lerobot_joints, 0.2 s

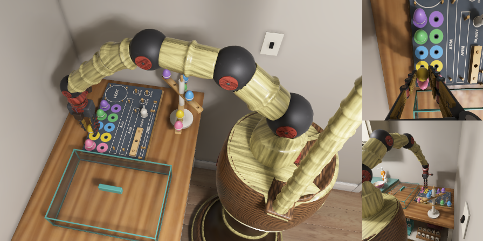R joints -3 53 26 55 -1 45 -98, 763 39 92, -1 -1 -100, -98 -19 1, 34. Torso joints 416. Base. Camera 147 593 1236, 19 -53 -83, -93 -35 1
{"j1.pos": -3.1, "j2.pos": 53.3, "j3.pos": 26.4, "j4.pos": 55.5, "j5.pos": -0.6, "j6.pos": 44.8, "j7.pos": -97.6, "grip.pos": 26, "t1.pos": 415.9, "forward.pos": 0.0, "left.pos": 0.0, "turn_left.pos": 0.0}

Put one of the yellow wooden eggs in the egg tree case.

{"j1.pos": -3.0, "j2.pos": 54.4, "j3.pos": 26.7, "j4.pos": 54.9, "j5.pos": -0.5, "j6.pos": 43.5, "j7.pos": -97.8, "grip.pos": 18, "t1.pos": 416.0, "forward.pos": 0.2, "left.pos": -0.1, "turn_left.pos": 0.0}
